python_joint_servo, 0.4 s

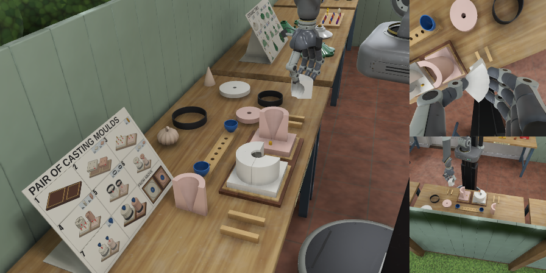R joints 16 25 7 141 -8 15 96, 389 -45 1051, 1 3 -100, -28 -96 -4, 43, tips 0 -32 175, 30 28 177, 0 34 178, -30 29 177. Torso joints 981. Base. Camera -64 1173 1619, 51 -67 -54, -82 -57 -7
arm.servo_j([0.285, 0.439, 0.123, 2.469, -0.137, 0.265, 1.682])
arm.gripper.move(0.043)
arm.move_thumb(0.000, -0.032, 0.175)
arm.move_index(0.030, 0.028, 0.177)
arm.move_middle(0.000, 0.034, 0.178)
arm.move_ring(-0.030, 0.029, 0.177)
torso.move(0.981)
base.move(0.000, 0.000, 0.000)

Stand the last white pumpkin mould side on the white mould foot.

arm.servo_j([-0.018, 0.331, 0.113, 2.550, -0.089, 0.282, 2.024])
arm.gripper.move(0.028)
arm.move_thumb(0.000, -0.021, 0.173)
arm.move_index(0.030, 0.025, 0.176)
arm.move_middle(0.000, 0.023, 0.176)
arm.move_ring(-0.030, 0.025, 0.176)
